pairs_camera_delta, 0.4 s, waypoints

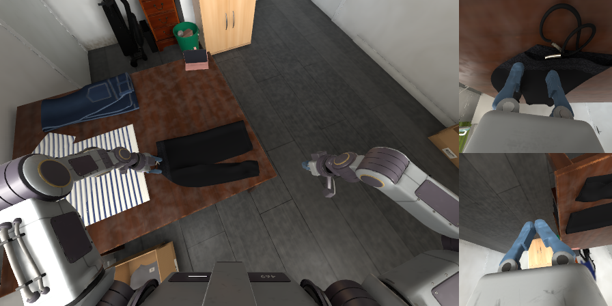R 291 43 572, -12 4 99, -94 31 -12, 0. L -319 56 684, 34 22 91, -9 -96 27, 37. Base. Head 0 69. Camera 1324, 0 -36 -93

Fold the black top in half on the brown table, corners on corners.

R: position x=+0 y=+0 z=+0 | L: position x=+1 y=-6 z=+3 rotation rx=-14.0 ry=-6.4 rz=-11.4 grip=+4 | base forward=+0 left=+1 turn_left=-0.1 | head pan=+0.1 tilt=+0.0
